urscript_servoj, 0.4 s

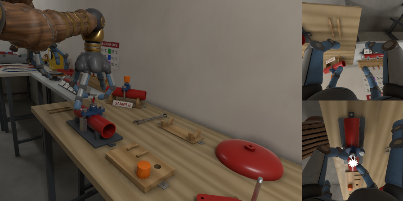R joints -13 11 -24 91 4 -101 84, 530 45 1020, 0 -1 -100, 68 -73 1, 38, tips 0 -29 163, 140 0 163, 0 29 163, -142 0 161. L joints -63 49 127 123 -16 -75 -120, 500 406 1086, 39 15 -91, -70 69 -19, 110, tips 0 65 179, 64 0 179, 0 -65 179, -65 0 178. Torso joints 720. Base. Camera 199 -593 1238, 69 67 -29, 71 -69 9
servoj([-0.2239, 0.1841, -0.4105, 1.5970, 0.0646, -1.7630, 1.4621]) # right
rq_move(205) # right
set_thumb([0.000, -0.029, 0.163]) # right
set_index([0.140, 0.000, 0.163]) # right
set_middle([0.000, 0.029, 0.163]) # right
set_ring([-0.142, 0.000, 0.161]) # right
servoj([-1.0975, 0.8501, 2.2159, 2.1510, -0.2795, -1.3082, -2.1006]) # left
rq_move(112) # left
set_thumb([0.000, 0.065, 0.179]) # left
set_index([0.064, 0.000, 0.179]) # left
set_middle([0.000, -0.065, 0.179]) # left
set_ring([-0.065, 0.000, 0.178]) # left
set_torso([0.720])
set_base([0.000, 0.000, 0.0000])

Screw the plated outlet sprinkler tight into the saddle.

servoj([-0.1610, 0.1921, -0.4876, 1.5780, 0.0830, -1.7492, 0.6965]) # right
set_index([0.145, 0.000, 0.158]) # right
set_middle([0.001, 0.029, 0.162]) # right
set_ring([-0.145, 0.000, 0.158]) # right
rq_move(111) # left
set_thumb([0.000, 0.064, 0.179]) # left
set_index([0.065, 0.000, 0.179]) # left
set_ring([-0.065, 0.000, 0.179]) # left
set_base([0.000, 0.000, -0.0001])
